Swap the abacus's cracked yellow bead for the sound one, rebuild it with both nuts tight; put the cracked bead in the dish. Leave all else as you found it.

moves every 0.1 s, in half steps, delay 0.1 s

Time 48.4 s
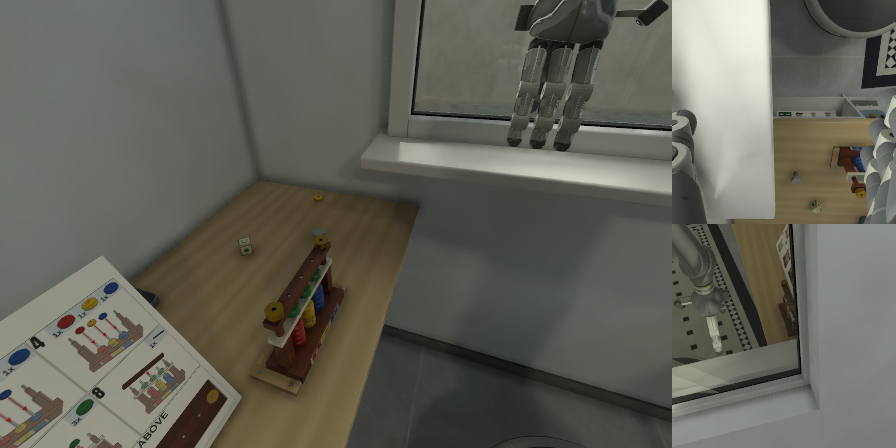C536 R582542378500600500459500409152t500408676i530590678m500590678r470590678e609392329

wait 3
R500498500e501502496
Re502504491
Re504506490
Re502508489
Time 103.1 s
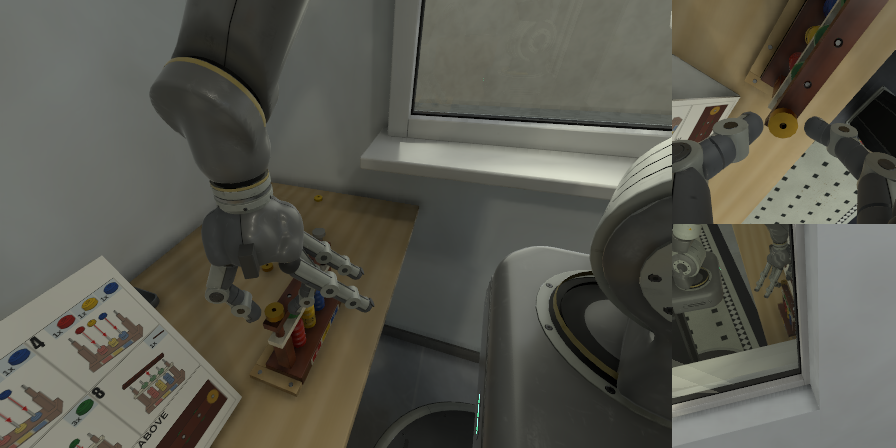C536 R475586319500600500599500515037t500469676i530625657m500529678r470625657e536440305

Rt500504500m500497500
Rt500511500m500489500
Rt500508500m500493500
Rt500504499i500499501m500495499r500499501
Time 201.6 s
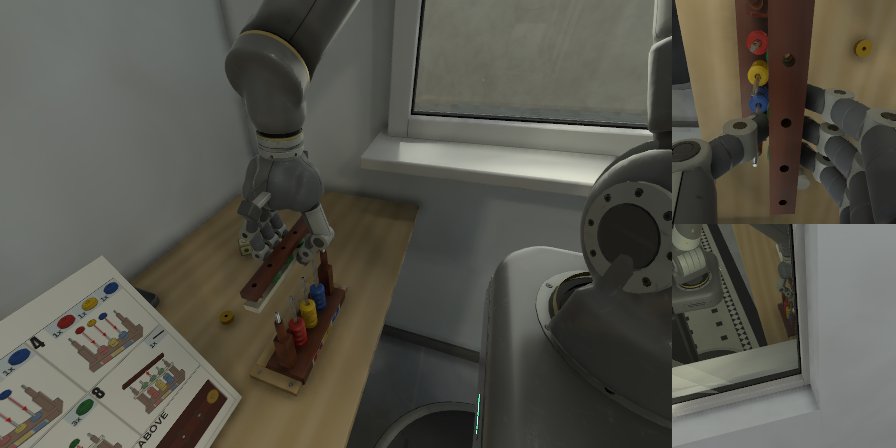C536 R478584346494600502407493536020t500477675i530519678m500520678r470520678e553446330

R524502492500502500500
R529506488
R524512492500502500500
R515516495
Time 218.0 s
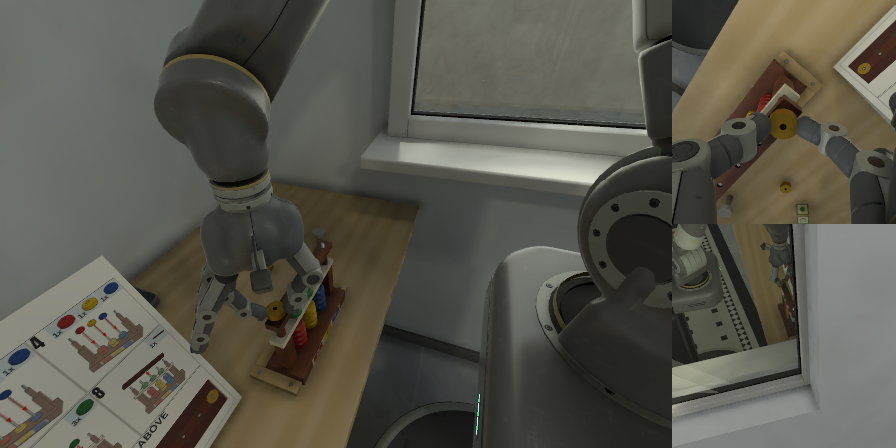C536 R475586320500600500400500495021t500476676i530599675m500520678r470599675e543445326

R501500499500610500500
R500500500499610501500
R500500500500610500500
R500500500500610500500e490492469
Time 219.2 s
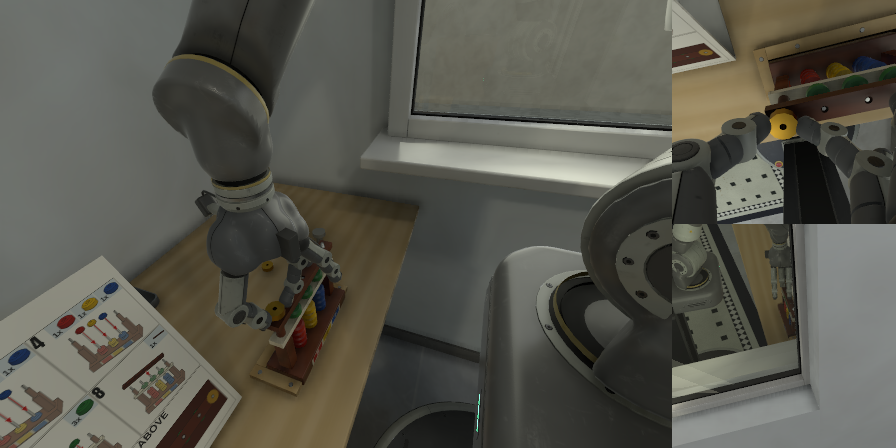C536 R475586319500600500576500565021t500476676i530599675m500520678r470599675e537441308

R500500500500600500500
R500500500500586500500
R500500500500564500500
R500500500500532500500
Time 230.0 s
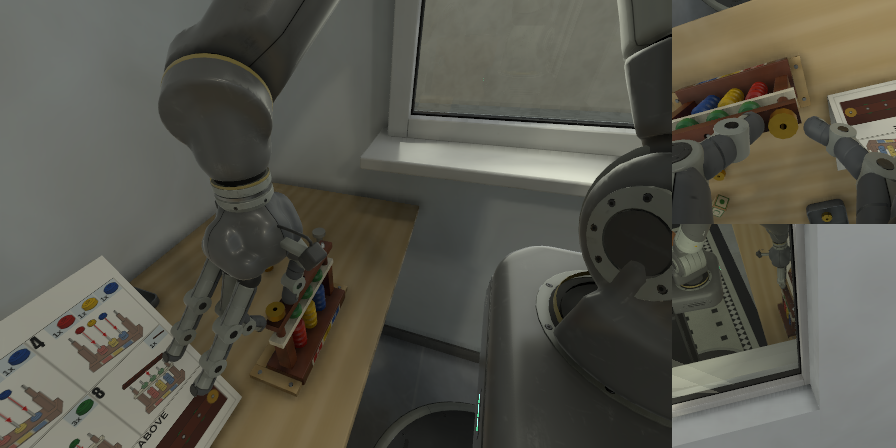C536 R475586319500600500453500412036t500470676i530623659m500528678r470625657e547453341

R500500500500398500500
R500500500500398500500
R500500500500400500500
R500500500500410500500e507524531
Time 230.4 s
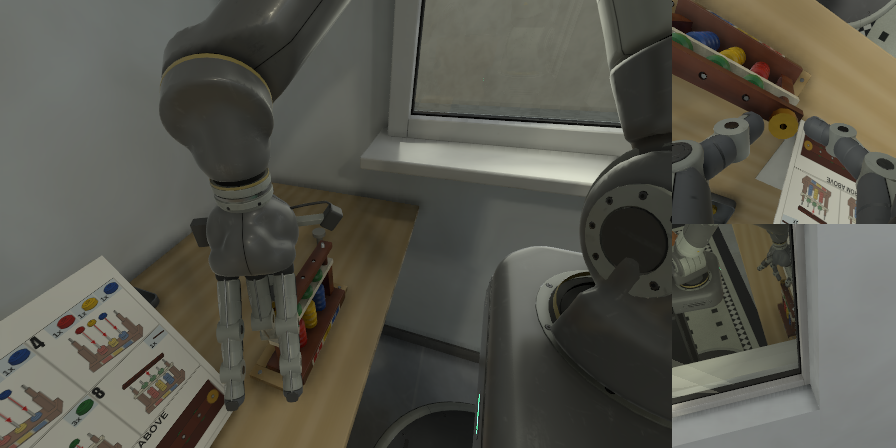C536 R475586319500600500529500404036t500470676i530623659m500528678r470625657e549458348

R500500500500424500500
R500500500500448500500
hold
hold
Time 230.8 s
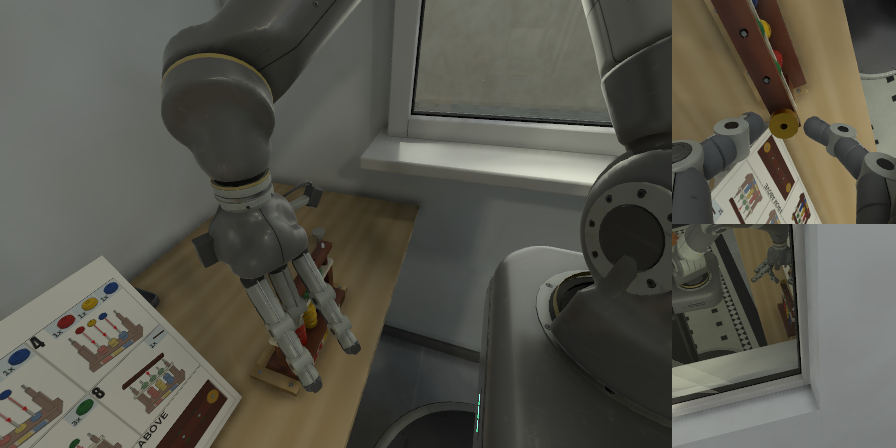C536 R475586319500600500571500430036t500470676i530623659m500528678r470625657e550461352

R500500500500500500500i500502498m500499500
Rt500509500m500491500
Rt500502500m500497500
Rt500507498i500499500m500490497r500497502
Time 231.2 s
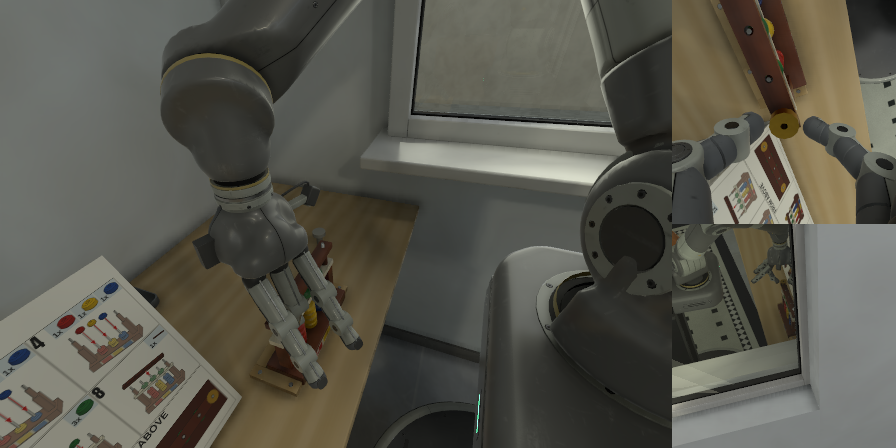C536 R475586319500600500571500430028t500473676i530622659m500524678r470625657e550461352

Rt500505500i500502498m500495500r500499500
Rt500504500m500501500r500501499
Rt500502500m500495499r500501499
Rt500507497i500500499m500486495r500495504
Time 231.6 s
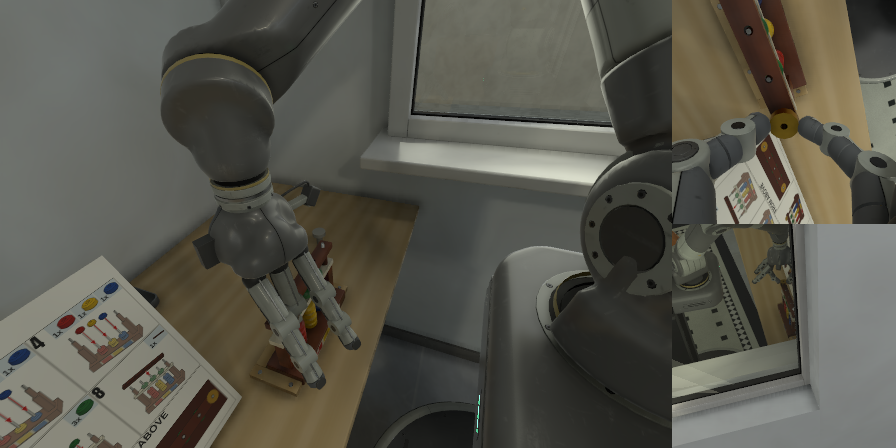C536 R475586319500600500571500430024t500476676i530620661m500523678r470624657e550461352

Rt500512495i500496504m500478491r500493506
R501500499500518500500i500493505r500492506
R500500500500544500500t500513496i500494505m500478492r500492506
R500500500500570500500i500492505m500479492r500492506
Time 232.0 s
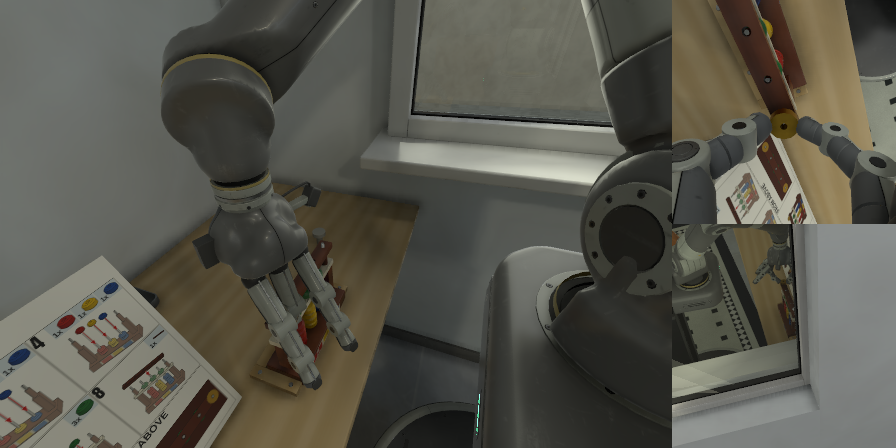C536 R475586319500600500564500423021t500477675i530614666m500521677r470616664e550460351

R500500500500590500500i500492505r500492505e496482478
R500500500500600500500t500513495i500493505r500492505
R500500500500604500500i500492504r500492505
R500500500500604500500i500496502r500492505
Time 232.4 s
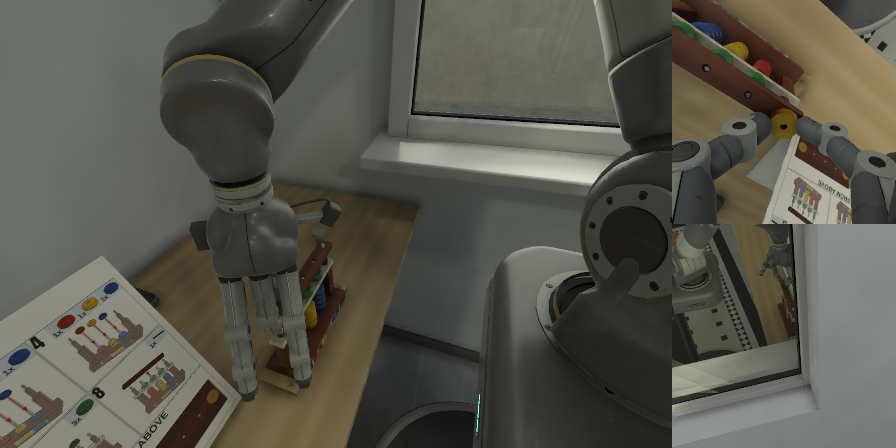C536 R475586319500600500500500400021t500477675i530606671m500521677r470606670e548455344

R500500500500606500500i500499500r500492504e491478465
R500500500500606500500i500497502r500493503
R500500500500606500500
R500500500500608500500i500496502r500497502
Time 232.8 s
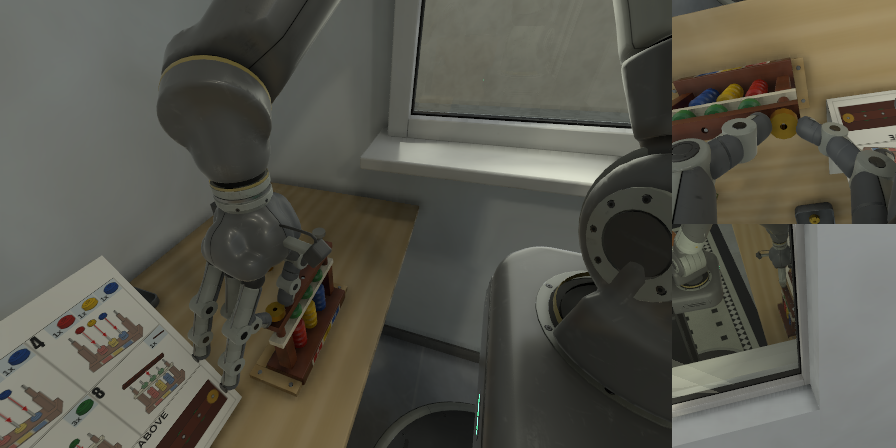C536 R475586319500600500427501431021t500477675i530601674m500521677r470597675e545450335

R500500500499608501500i500499500r500498501e489480461
R500500500499608501500
R500500500500608500500i500499500
R500500500500608500500e488486462
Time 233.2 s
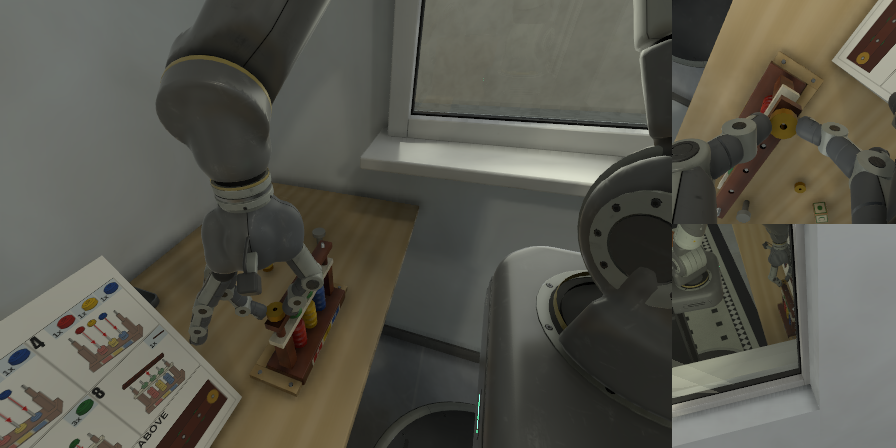C536 R475586320500600500400500508021t500477675i530599675m500521677r470595676e543445326

R500500500500606500500i500497501
R500500500500606500500
R499500499500608500500
R500500500500608500500e493492472
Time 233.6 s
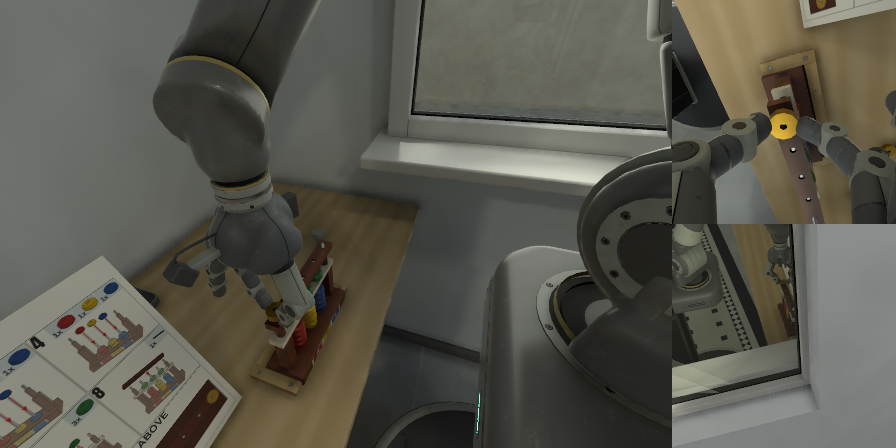C536 R475586320500600500438500579021t500477675i530595676m500521677r470595676e540443318

R500500500501606501500
R500500500501608501500
R500500500500608500500e493496481
R500500500500606500500
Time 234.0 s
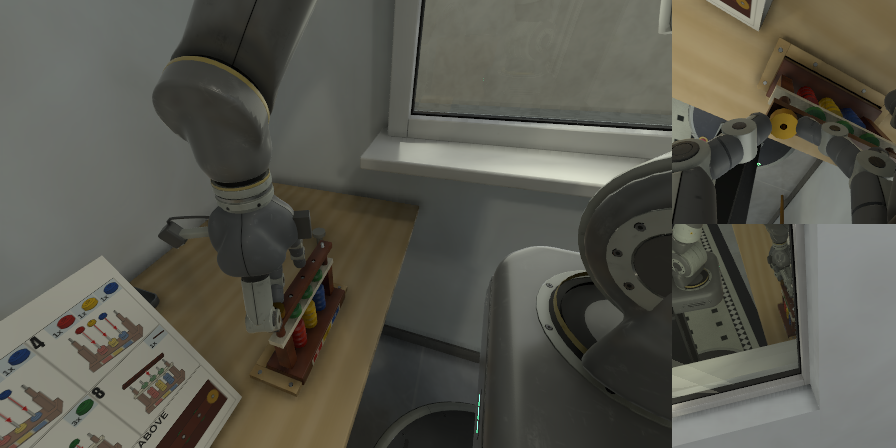C536 R475586320500600500516500599021t500477675i530595676m500521677r470595676e538441312

R500500500500604500500
R500500500500602500500
R500500500500602500500
R500500500500598500500e497498489
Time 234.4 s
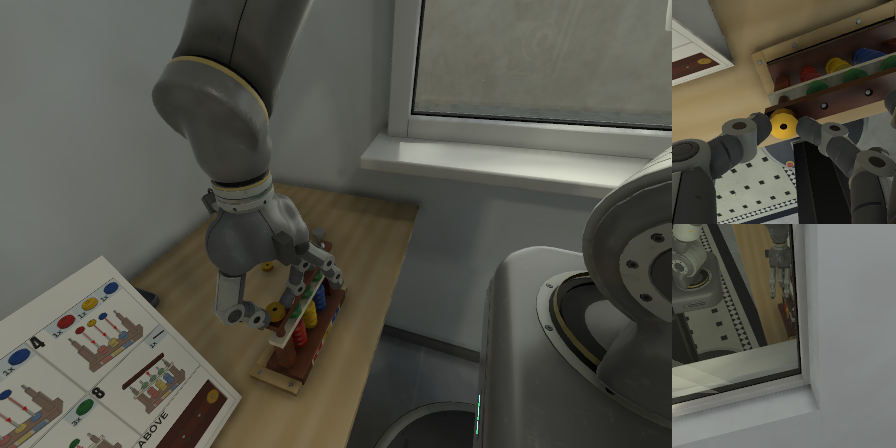C536 R475586320500600500582500557021t500477675i530595676m500521677r470595676e537441308

R501500499500584500500
R500500500501562499500
R500500500501532499500
hold
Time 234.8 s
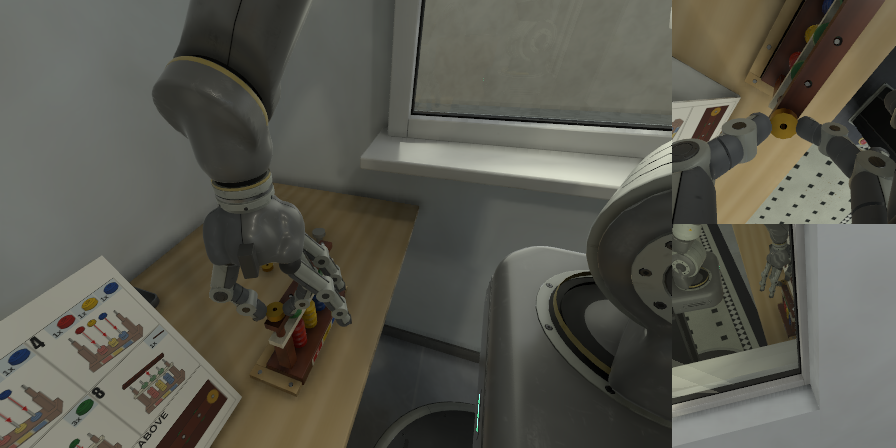C536 R475586319500600500600500505021t500477675i530595676m500521677r470595676e536440306

hold
R500500500500496500500t500512496i500499500m500481493
R500500500500490500500t500505498m500491497
R501500501500474500500t500499500i500501500m500501500
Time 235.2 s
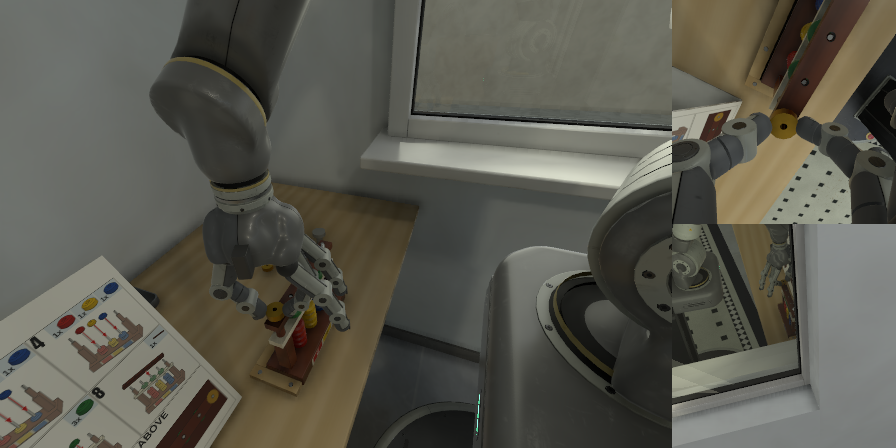C536 R475586319500600500600500506021t500477675i530594676m500521677r470595676e536440306

R501500501500456500500t500498500i500501500m500502500
R500500500500432500500t500497500m500503500
R501500499500410500500t500496500m500504500e507502517
R500500500500398500500
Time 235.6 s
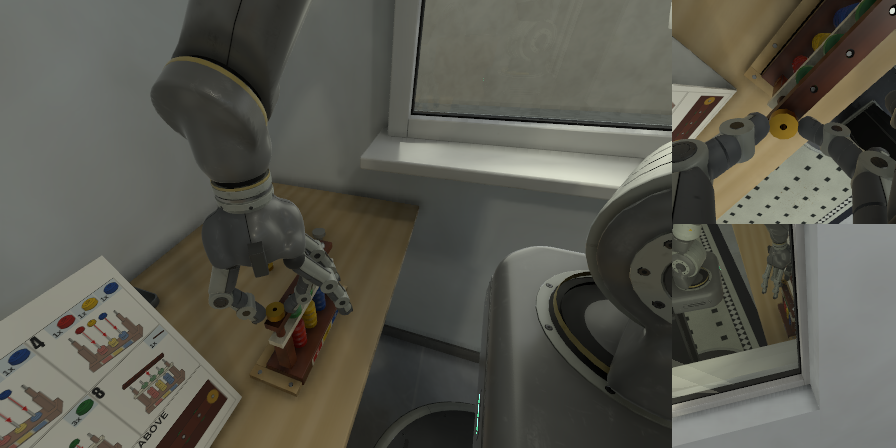C536 R475586320500600500589500546027t500474675i530595676m500523678r470595676e537441308

R500500500500398500500i500505497m500503500r500505497
R500500500500396500500t500498500i500516491m500502500r500516491
R500500500500394500500i500517490m500502500r500517491e508506524
R500500500499392499500i500516490r500520487
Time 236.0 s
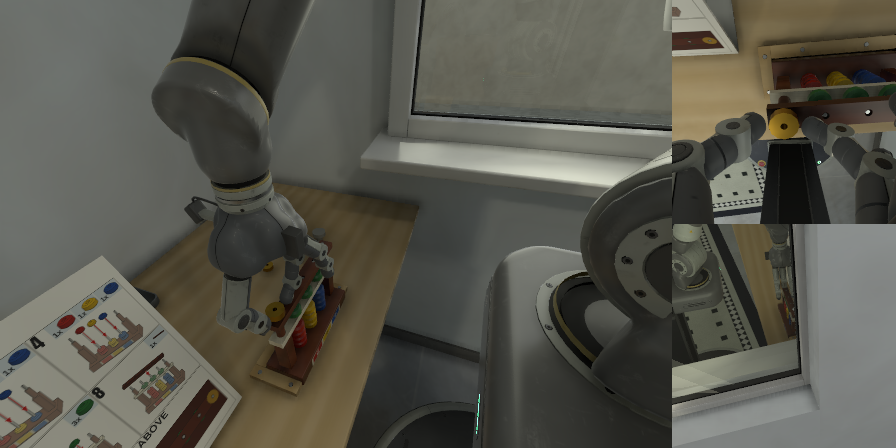C536 R475586319500600501520500598034t500470675i530608669m500527678r470608669e539441312

R499500501499392499500i500513491r500515489
R499498501500392500500i500511492r500511492
R500498500500394500500i500507494r500506495e510508531
R501500499500394500500
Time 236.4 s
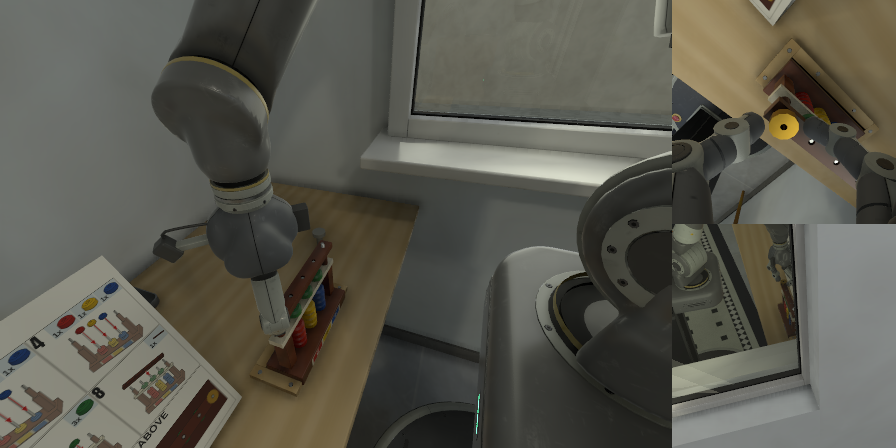C536 R475586320500600500449500586035t500470675i530622659m500528678r470623658e541443318

R500502500500394500500i500501498r500501499
R500500500500392500500i500503497e511514539
R500500500499392499500i500503497
R500500500499394499500i500503497
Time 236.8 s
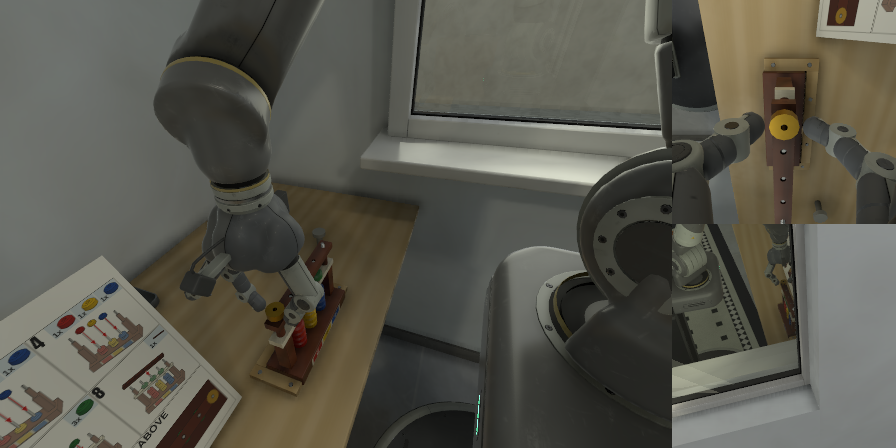C536 R475586319500600500402500521035t500470675i530620661m500528678r470625657e543446327

R500500500500394500500e514520542
R500500500500394500500i500503497
R500500500500394500500i500506494
R500500500500392500500
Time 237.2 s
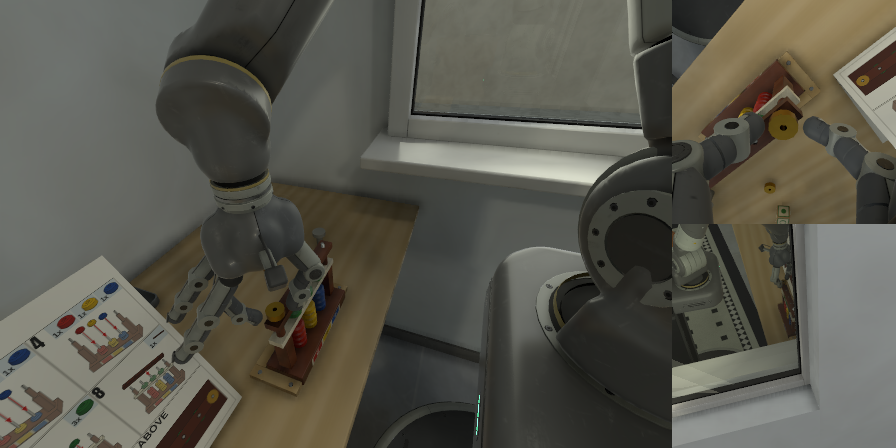C536 R475586319500600500418500443035t500470675i530618663m500528678r470625657e546450336

R501500499500392500500e511526545
R500500500500396500500
R500500500500398500500
R500500500500398500500
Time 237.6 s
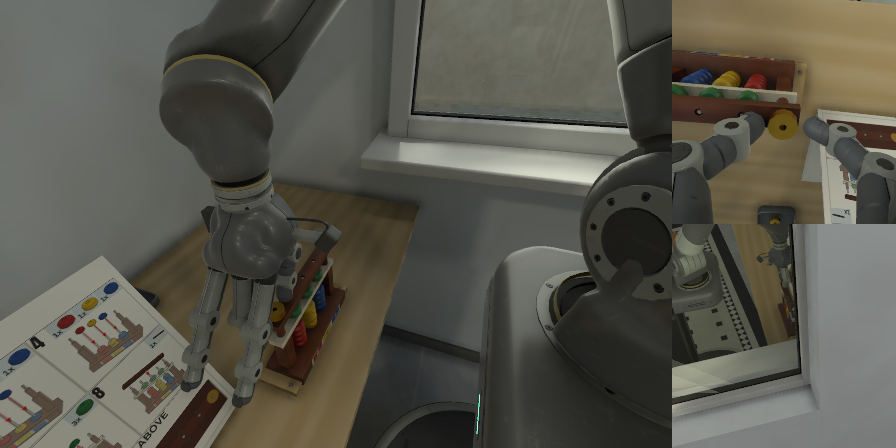C536 R475586319500600500495500400035t500470675i530619662m500528678r470625657e548455345

R501500499500398500500e509526535
R500500500500400500500
R500500500500402500500
R500500500501408501500
